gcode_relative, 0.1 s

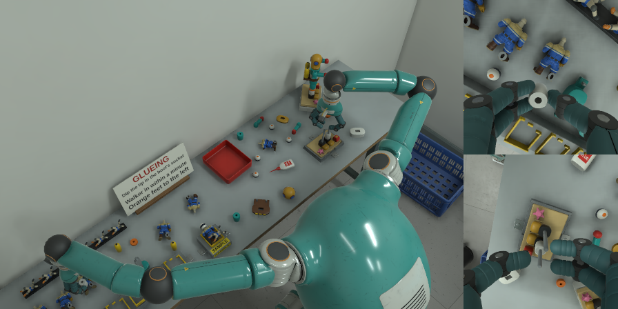R 389 -316 145, -1 -1 -100, 93 36 -1, 19, tips 0 -19 130, 12 17 131, -12 17 131. L 492 664 95, 0 0 -100, 51 -86 0, 12, tips 0 15 145, 12 -14 146, -12 -15 146. Base. Camera -265 651 1475, 47 -37 -80, -65 -76 -3

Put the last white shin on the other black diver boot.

T1 G91 G1 X0.0 Y0.0 Z0.0 A0.0 B0.0 C0.0 S19.4
T2 G91 G1 X4.1 Y-0.3 Z2.5 A0.0 B0.0 C0.0 S0.0
